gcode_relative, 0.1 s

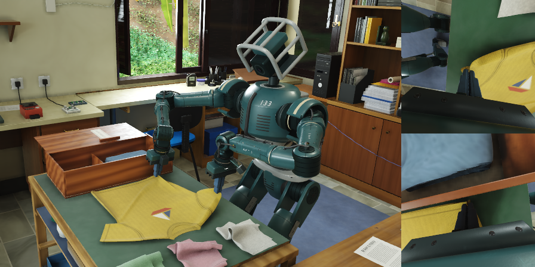R 450 -226 43, 1 -28 -96, -100 1 -1, 2. L 371 95 83, 0 -17 -99, 100 -1 0, 2. Base. Camera 1235 1148 764, -56 -76 -32, -81 58 3

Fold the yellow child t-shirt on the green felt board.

T1 G91 G1 X-2.3 Y1.2 Z7.3 A0.8 B-0.3 C0.1 S1.5
T2 G91 G1 X0.7 Y0.0 Z14.6 A-0.1 B-0.1 C0.6 S2.3
